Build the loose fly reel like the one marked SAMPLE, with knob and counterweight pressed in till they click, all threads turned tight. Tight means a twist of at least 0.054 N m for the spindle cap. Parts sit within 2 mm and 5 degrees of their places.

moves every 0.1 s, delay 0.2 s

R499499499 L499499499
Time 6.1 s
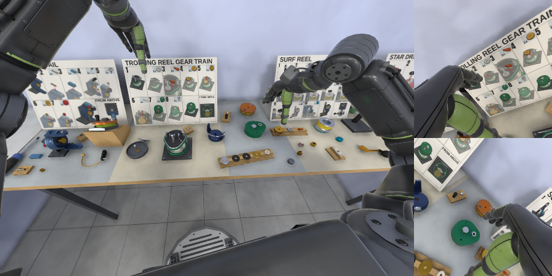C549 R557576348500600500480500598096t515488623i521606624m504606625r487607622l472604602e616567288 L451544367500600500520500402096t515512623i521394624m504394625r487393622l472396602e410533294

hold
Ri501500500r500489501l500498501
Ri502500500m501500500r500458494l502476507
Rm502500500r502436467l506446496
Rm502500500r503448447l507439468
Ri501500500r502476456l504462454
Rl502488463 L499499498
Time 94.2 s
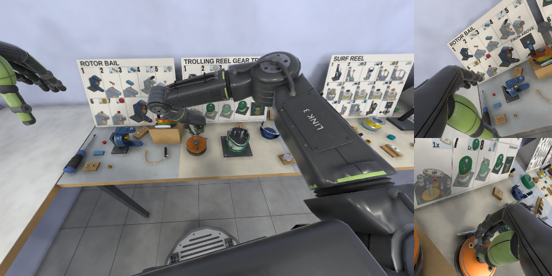C549 R486608353500600500587500549006t515536624i524559625m506556625r490541561l479540555e535539324 L414544314500600500521500402096t515512623i521394624m504394625r487393622l472396602e370539251

hold
hold
hold
R501498499
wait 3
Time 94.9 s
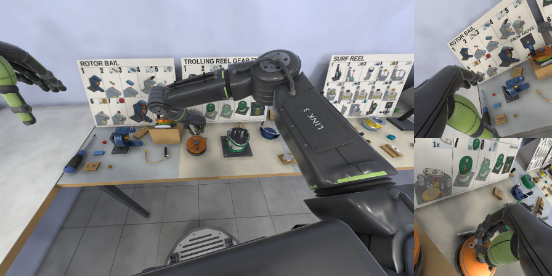C549 R486608353500600500587500549006t515536624i524559625m506556625r490541561l479540555e534538324 L413544315500600500521500402096t515512623i521394624m504394625r487393622l472396602e370539251

R501501499501501498500
R501504498502500497500
R500507497503500496500
R500508498503500496500
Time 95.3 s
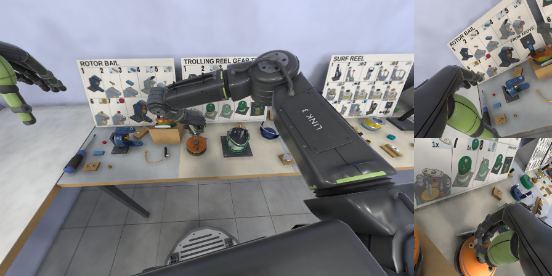C549 R485608353502600501587498549006t515536624i524559625m506556625r490541561l479540555e533538324 L413544315500600500521500402096t515512623i521394624m504394625r487393622l472396602e370539251

R501508498502500497500
R501506499
R501504499
R501502499
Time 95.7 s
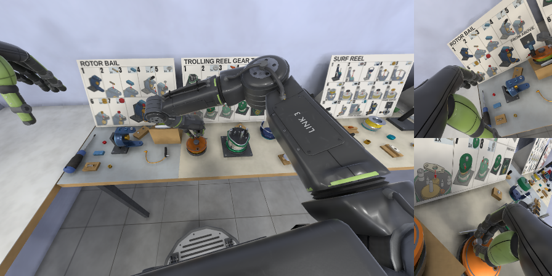C549 R486612352507600504587492549006t515536624i524559625m506556625r490541561l479540555e530540323 L414544315500600500521500402096t515512623i521394624m504394625r487393622l472396602e370539251

hold
hold
R501500499
R501500499500498500500
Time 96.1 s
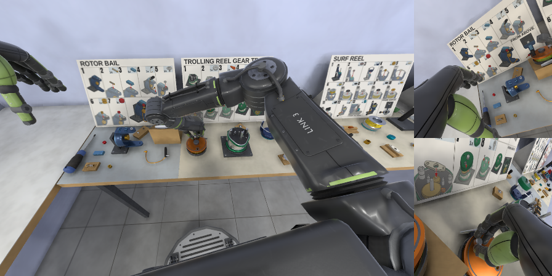C549 R485613352507600504587492549006t515536624i524559625m506556625r490541561l479540555e530541323 L414544315500600500521500402096t515512623i521394624m504394625r487393622l472396602e370539251

R499500499500491499500
R497499498499483499500
R496499497498479500500
R496499497498478500500
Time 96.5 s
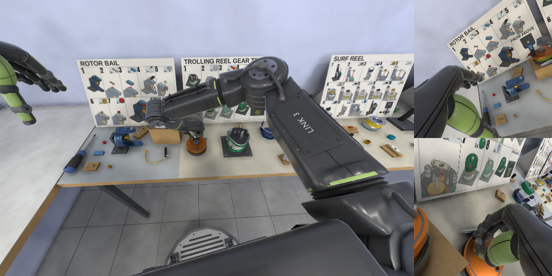C549 R485613352507600504584491554006t515536624i524559625m506556625r490541561l479540555e530541323 L414544315500600500520500402096t515512623i521394624m504394625r487393622l472396602e370539251

R496499496499478499500e507492500
R497499496499479499500e508492500
R497499495498479500500e510492500
R497500495498479500500
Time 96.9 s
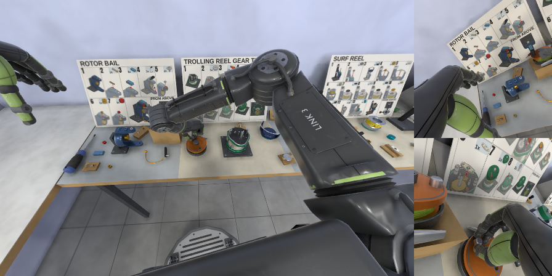C549 R482613351508600504558492581006t515536624i524559625m506556625r490541561l479540555e534538324 L414544315500600500521500402096t515512623i521394624m504394625r487393622l472396602e370539251

R498499495499479500500
R498499494499478500500
R498499494498478499500
R499499494498479499500e519507504
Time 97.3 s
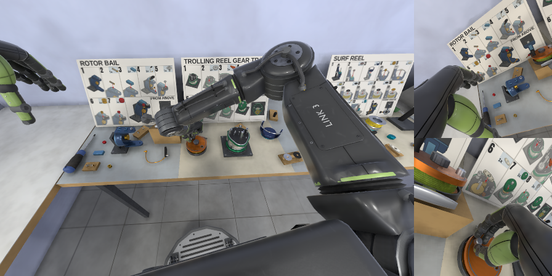C549 R481613349507600504533494594006t515536624i524559625m506556625r490541561l479540555e539534324 L414543315500600500521500402096t515512623i521394624m504394625r487393622l472396602e370539252

R499499494499479500500e521508504
R500499495499480500500e517501501
R500499496499488500500
Rt500502500r500500499
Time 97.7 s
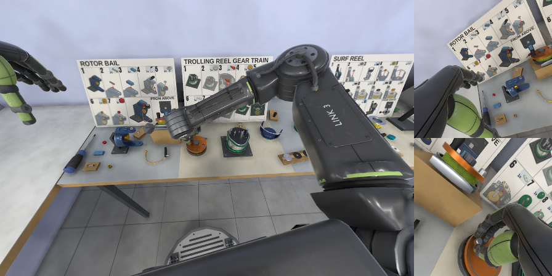C549 R480613347508600504496496600006t515536624i524559625m506556625r490541561l479540555e547536325 L413544315500600500520500402096t515512623i521394624m504394625r487393622l472396602e370539251

Rt500501500i500499500m500499500r500500499
Rt500499500i500501500m500501500r500500501
Rt500497500i500504500m500504500r500500501
Rt500495500i500506500m500506500
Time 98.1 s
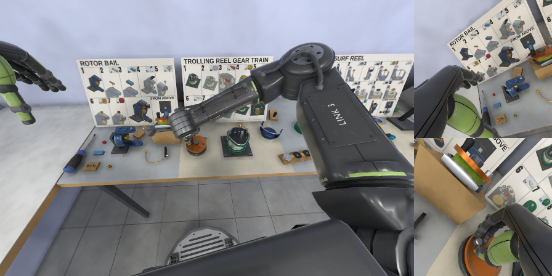C549 R479613346507600504490497599007t515535624i524559626m506556625r490541561l479540555e549535325 L413543315500600500521500402096t515512623i521394624m504394625r487393622l472396602e370539251

Rt500495500m500508500r500500502l500500502
Ri500502500
Rm500503500
Rr500500502l500500502
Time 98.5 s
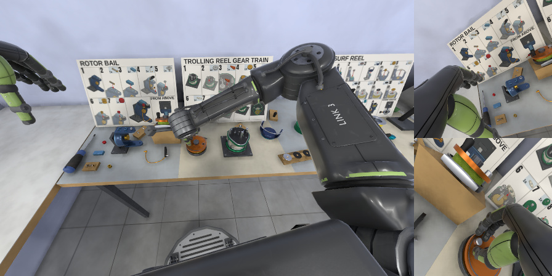C549 R479613346507600504490497599018t515531624i524565626m506563625r490541563l479540556e549535325 L413543315500600500521500402096t515512623i521394624m504394625r487393622l472396602e370539251

R502495500499500503500t500499500
R502491501497500505500r500500502
R502490506497500505500r500499501
R501491511498500504500l500499501
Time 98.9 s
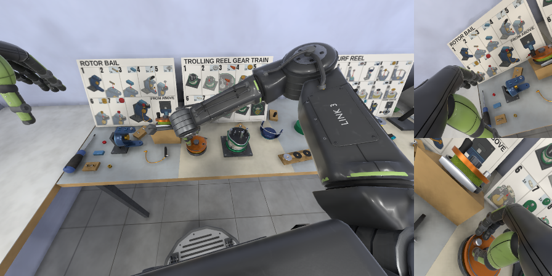C549 R479612346505600503490498599020t515529624i524565625m506565625r490541565l478540558e551535325 L413543315500600500521500402096t515512623i521394624m504394625r487393622l472396602e370539251

R501493512
R501496510
R501498505l501500500
R501499501
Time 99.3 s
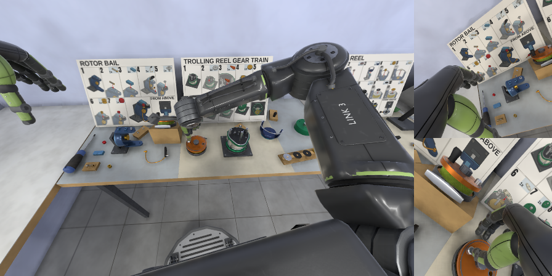C549 R479609351500600500490500599020t515529624i524565625m506565625r490540566l478539559e555535325 L413543315500600500520500402096t515512623i521394624m504394625r487393622l472396602e370539251

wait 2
R500501499
R499503498
R499505498
R500506498
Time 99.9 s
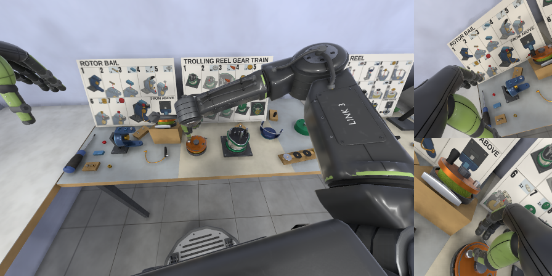C549 R479609352500600500490500599020t515529624i524565625m506565625r490540566l479539559e555535325 L413543315500600500521500402096t515512623i521394624m504394625r487393622l472396602e370539251

R500506499
R501508499
R501510499t501500500e497503501
R502511499e497503501
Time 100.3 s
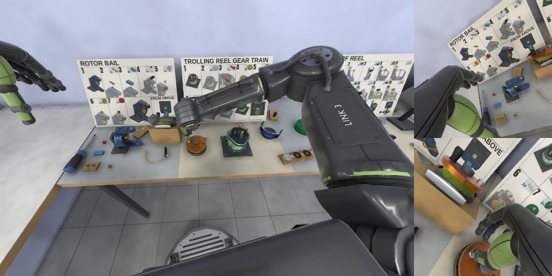C549 R478611352500600500490500599020t514529624i524565625m506565625r490540566l479539559e554536325 L413543315500600500521500402096t515512623i521394624m504394625r487393622l472396602e370539252

Rt502500501
Rt503499501
R502507500
R503504500500500500500
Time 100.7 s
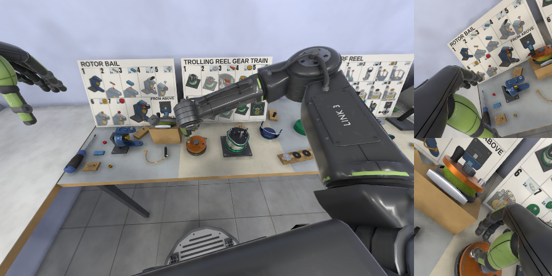C549 R478612352500600500490500599019t513530623i524565625m506565625r490540566l479539559e553537326 L413544315500600500521500402096t515512623i521394624m504394625r487393622l472396602e369540252

R503497500t503498502
R502491499
R501487498t501499501
R501487498t499501499
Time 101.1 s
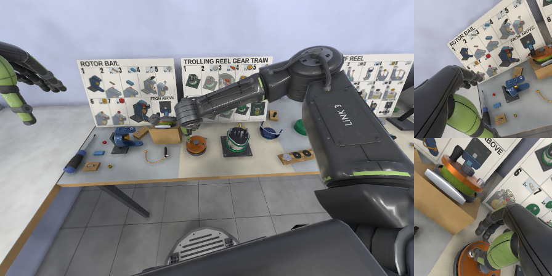C549 R479611352500600499490501599020t516529624i524565625m506565625r490540566l479539559e554536325 L413544315500600500521500402096t515512623i521394624m504394625r487393622l472396602e370540251

R501492499
hold
hold
hold
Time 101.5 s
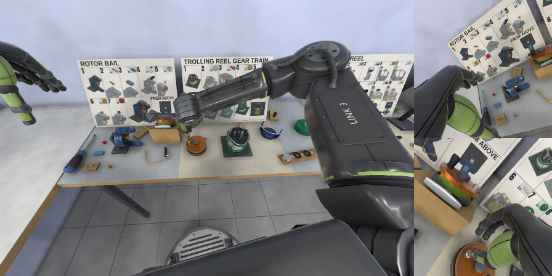C549 R479607351500600500490500599020t516529625i524565625m506565625r490540566l479539559e555534325 L413544315500600500520500402096t515512623i521394624m504394625r487393622l472396602e370539251

R501496499
R502493499
R504487500
R508483502500501500500t499497500i499502500m500502500e507489496
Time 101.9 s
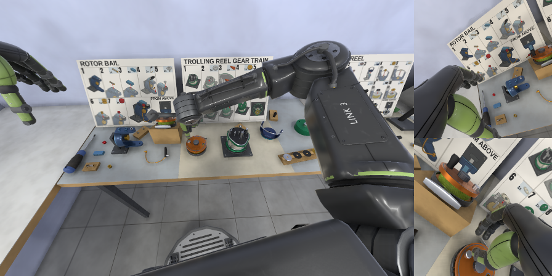C549 R479606351500600500490500599020t516529624i524565625m506565625r490540566l479539559e555534324 L413544315500600500521500402096t515512623i521394624m504394625r487393622l472396602e370540251

R519483507500502500500e516488495
R530485511500503500500
R543490516500505500500i500501500
R553495519500506500500
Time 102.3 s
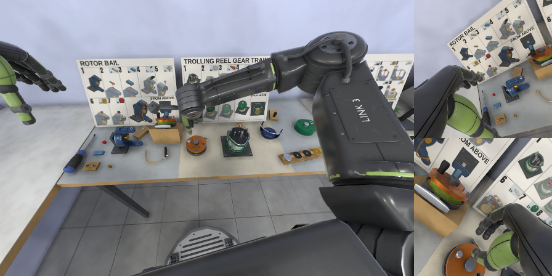C549 R483600353500600500491500600023t515527624i524566625m506566625r490540566l479539559e559530323 L413544315500600500521500402096t515512623i521394624m504394625r487393622l472396602e370539251

R558498521500506500500e547502486
R559499521500506500500e543503484
R558499521500506500500e540506483
R558499522500506500500e538508482
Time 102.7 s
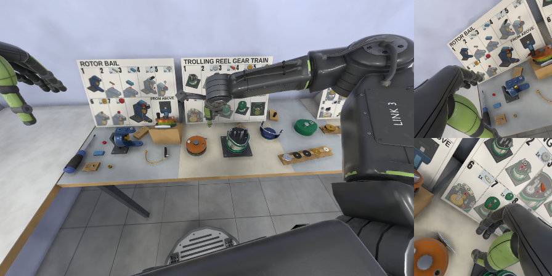C549 R504598361500600500500500600025t515527624i523567625m506566625r490540566l479539559e578530318 L413544315500600500520500402096t515512623i521394624m504394625r487393622l472396602e369540251

R558499522500506500500e535509481
R558499522501507500500e532509480
R559499522501507499500e527509481
R559499522500507499500e523510483
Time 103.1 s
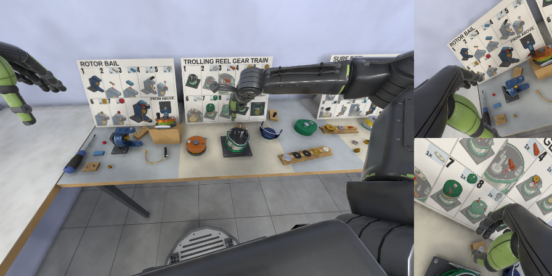C549 R530598371499600499509501600025t515527624i523567625m506566625r490540566l479539559e595533310 L413544315500600500520500402096t515512623i521394624m504394625r487393622l472396602e369540251

R557499522500506500500e520509484
R558499522500506500500e516507486
R558501521501507500500e512506489
R556504520501507500500
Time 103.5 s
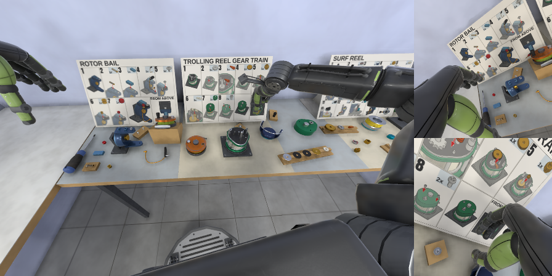C549 R556598380500600500519501598025t515527624i523567625m506566625r490540566l479539559e605537302 L413543315500600500520500402096t515512623i521394624m504394625r487393622l472396602e369539251

R549506518501506499500
R540509515500505499500
R528508511500504500500
R516507506501503500500
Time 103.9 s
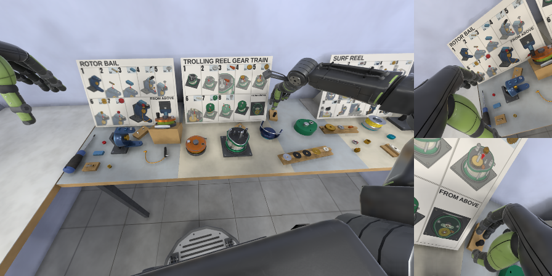C549 R580600389500600500528500596025t515527624i523567625m506566625r490540566l479539559e609541298 L413543315500600500521500402096t515512623i521394624m504394625r487393622l472396602e369539251

R506503501
R502500499
hold
hold
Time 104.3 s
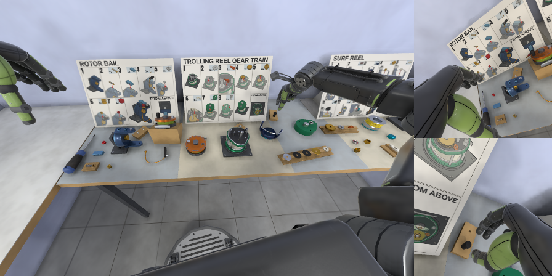C549 R589603392500600500532500595025t515527624i523567625m506567625r490540566l479539559e610543298 L413543315500600500521500402096t515512623i521394624m504394625r487393622l472396602e369539251

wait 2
R498498499
hold
R498498499
hold
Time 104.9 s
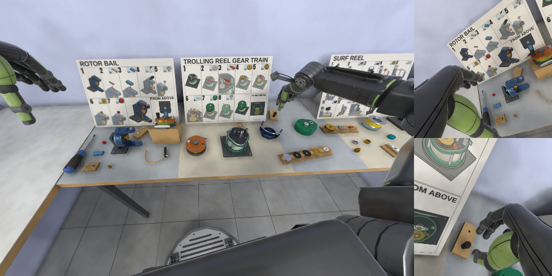C549 R589603393500600500532500595025t515527624i523567625m506567625r490540566l479539559e610543298 L413543315500600500521500402096t515512623i521394624m504394625r487393622l472396602e369539251

hold
hold
R500503499
R500508500
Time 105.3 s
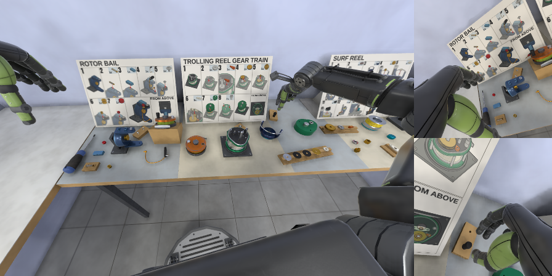C549 R588603393500600500532500595025t515527624i523567625m506567625r490540566l479539559e610543299 L413543315500600500521500402096t515512623i521394624m504394625r487393622l472396602e369539251

R500515501
R500519502
R500518501
R499515499e497502504
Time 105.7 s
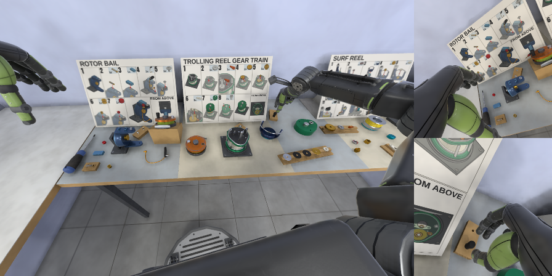C549 R588607393500600500532500595025t515527624i523567625m506567625r490540566l479539559e609544299 L413543315500600500521500402096t515512623i521394624m504394625r487393622l472396602e369539251

R499509498
R499504499
hold
hold
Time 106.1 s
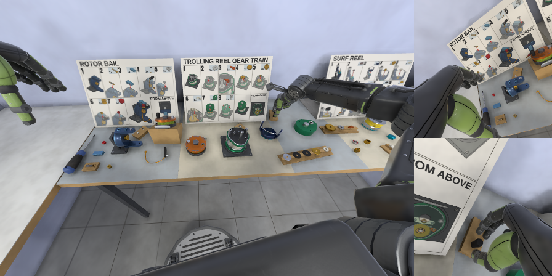C549 R588615393500600500532500595025t515527624i523567625m506566625r490540566l479539559e608545301 L413544315500600500520500402096t515512623i521394624m504394625r487393622l472396602e369540251

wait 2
Rt500505500i500495500m500495500
hold
Rt500505500i500494500m500495500
Rt500504500i500494500m500495500
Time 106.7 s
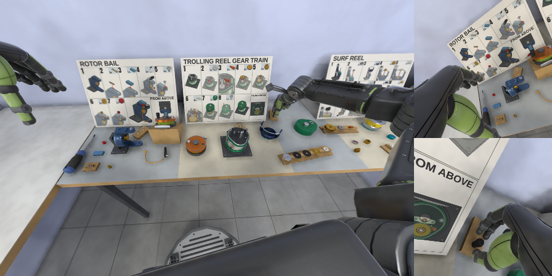C549 R588615393500600500532500595023t515527624i524566626m506566625r490540566l479539559e608546301 L413544315500600500521500402096t515512623i521394624m504394625r487393622l472396602e369540251

Rt500504500i500494500m500495500
Rt500504500i500494500m500495500
Rt500499500i500499500m500494500
Rt501504499i500498499m500498499
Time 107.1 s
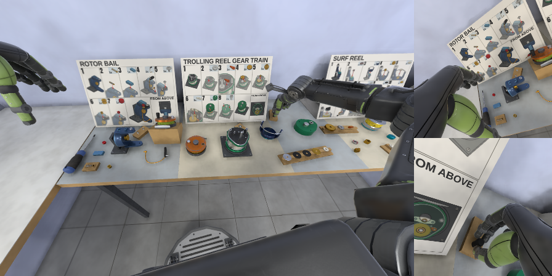C549 R588615393500600500532500595010t515533625i524558626m506558626r490540566l479539559e608546301 L413544315500600500521500402096t515512623i521394624m504394625r487393622l472396602e369540251

Rt501506498r500501498l500500498
R500499499t501508498i500496499m500499498r500500497
Rt500507498l500500497
R500497499t500506499i499496499m500497499r500500497
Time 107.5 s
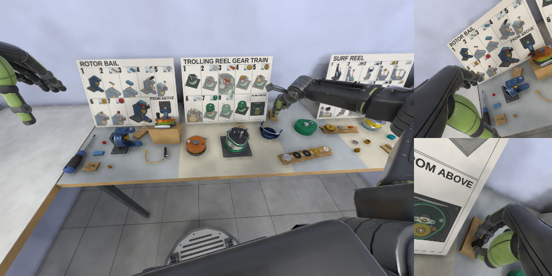C549 R588615393500600500532500595009t515533624i524557626m506557626r490540565l479539558e608546301 L413544315500600500521500402096t515512623i521394624m504394625r487393622l472396602e369540251

R500495499
R499489499l500501499
R498482498
R495472496500499500500
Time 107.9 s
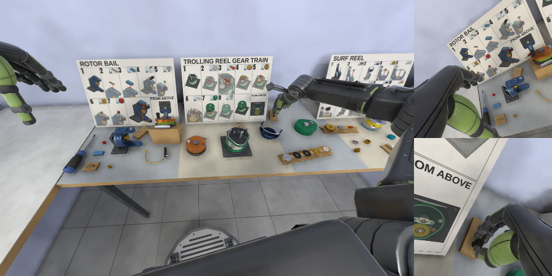C549 R588614393500600500532500595009t515533625i524557626m506557626r491540561l479539556e608546301 L413544315500600500521500402096t515512623i521394624m504394625r487393622l472396602e369540251

R490463494500498500500
R483456491500497500500e501486496
R478452488499496500500e500483495
R471457484499495499500e499484496
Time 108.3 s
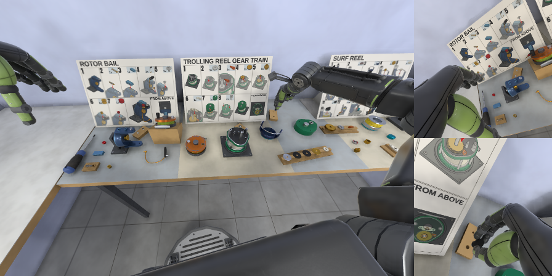C549 R586603392500600500531500595009t515533625i524557626m506557626r491540561l479540555e609543299 L413544315500600500521500402096t515512623i521394624m504394625r487393622l472396602e369540251

R464467480500494500500e499487497
R458479477500493500500
R453489474499493500500
R449495473499493500500
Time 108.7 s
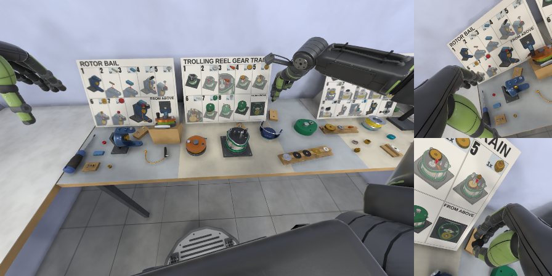C549 R572584385500600501523500597009t515533625i524557626m506557626r490540561l479540555e610536297 L413543315500600500520500402096t515512623i521394624m504394625r487393622l472396602e369539251

R448498472500493500500e490489507
R448500471500493500500
R448499471499492501500
R448499471499492501500
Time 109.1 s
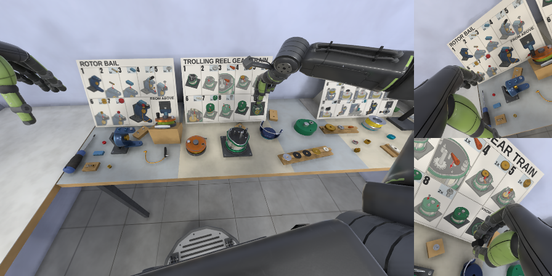C549 R549583373501600500512499599009t515533625i524557626m506557626r490540561l479540555e606532299 L413544315500600500521500402096t515512623i521394624m504394625r487393622l472396602e369540251

R449499471500493500500e476486515
R449499471500493500500e472485516
R449500471499493500500e469487517
R451504473499493500500e467490517
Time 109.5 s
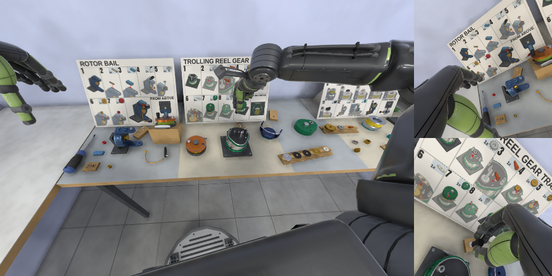C549 R526583361500600501501499600009t515533625i524557626m506557626r490540561l479540555e598527305 L413544315500600500521500402096t515512623i521394624m504394625r487393622l472396602e369540251

R455509475500493501500e466494516
R462520478500494501500e469501516
R470531482500495500500e471508517
R478537487500496500500e476515516
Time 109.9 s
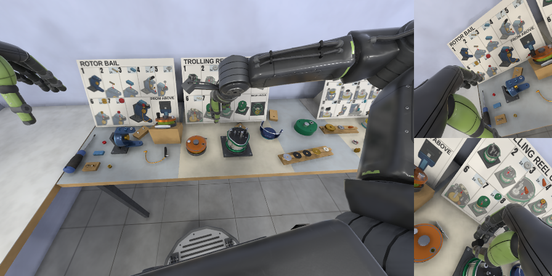C549 R505586350500600500490500600009t515533625i524556626m506557626r490540561l479540555e584523312 L413544315500600500521500402096t515512623i521394624m504394625r487393622l472396602e369540251

R485537491500497501500e482517513
R491529493500498501500
R495517496
R499507498
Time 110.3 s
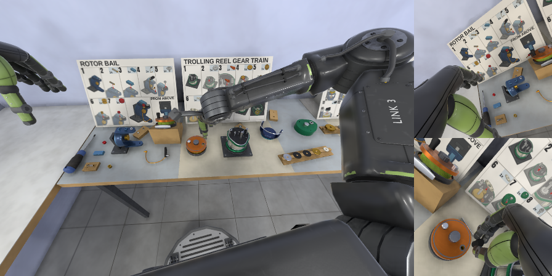C549 R495602345500600500485500599009t515533625i524556626m506557626r491540561l479540555e573528319 L413544315500600500521500402096t515512623i521394624m504394625r487393622l472396602e369540251

hold
Rt502507498r499501499
hold
hold
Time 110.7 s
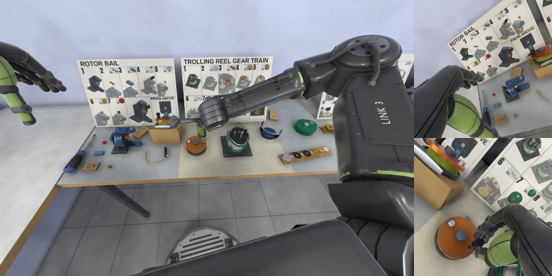C549 R494606345500600500484500599009t515533625i524556626m506557626r490540561l479540555e571531321 L413544315500600500521500402096t515512623i521394624m504394625r487393622l472396602e369540251

hold
hold
R502499500
hold
R502499499
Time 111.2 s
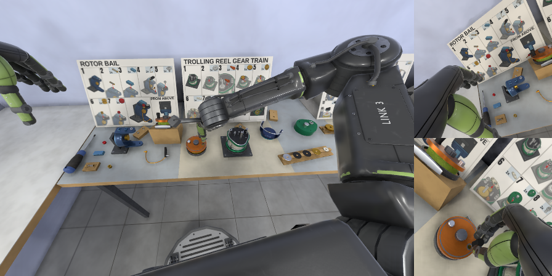C549 R494606345500600500484500599008t516533625i524557626m506557626r490541561l478540555e571531321 L413544315500600500521500402096t515512623i521394624m504394625r487393622l472396602e369540251

hold
hold
R501501499499500500500
R501503499
R501506500499500501500
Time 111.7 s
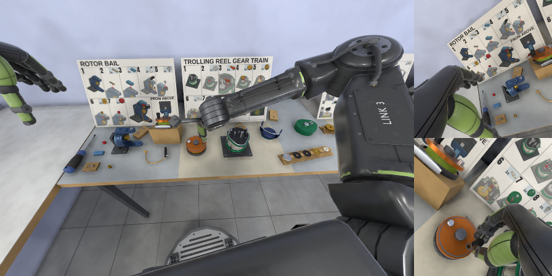C549 R495605345500600500484500599008t516533625i524557626m506557626r490541561l478540555e571531321 L413544315500600500521500402096t515512623i521394624m504394625r487393622l472396602e369540251

R501508500498500501500
R501507499
R501505499
R501503499t500506498
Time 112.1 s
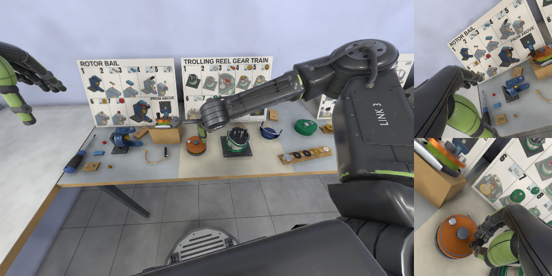C549 R495608345499600498484502599008t516533625i524557626m506557626r490541561l478540555e572533321 L413544315500600500521500402096t515512623i521394624m504394625r487393622l472396602e369540251

hold
hold
R502502499
hold
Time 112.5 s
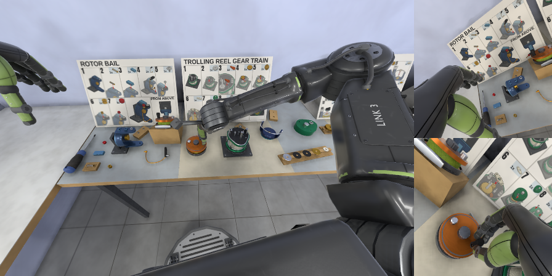C549 R494609345499600498484502599008t515533624i524557626m506557625r490541561l478540555e571534322 L413544315500600500521500402096t515512623i521394624m504394625r487393622l472396602e369540252

hold
R501500499
R501498499
R501494499
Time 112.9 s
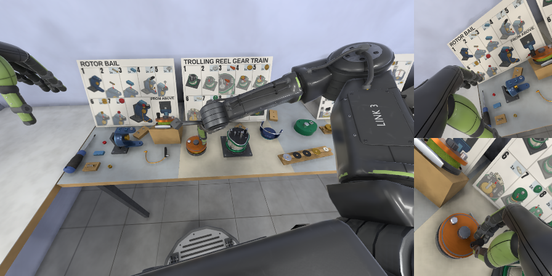C549 R494610345499600498484502599008t515533624i524557626m506557625r490541561l478540555e571534322 L413544315500600500521500402096t515512623i521394624m504394625r487393622l472396602e369540252

R501490499
R501491499
R501494499
R501496499
